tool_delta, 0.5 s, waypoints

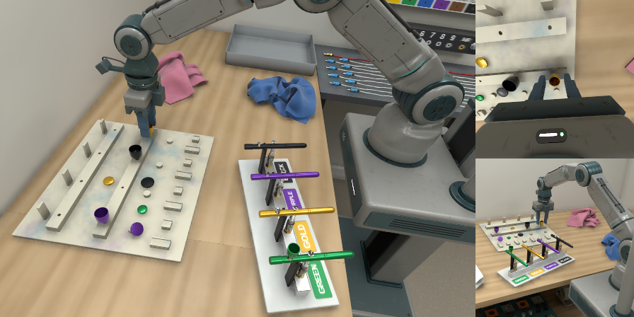R -177 491 594, -1 100 0, 12 0 99, 37. Base. Camera 1341, 7 70 71, 100 -9 0

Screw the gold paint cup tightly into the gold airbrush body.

R500500495500500499463 B500500500
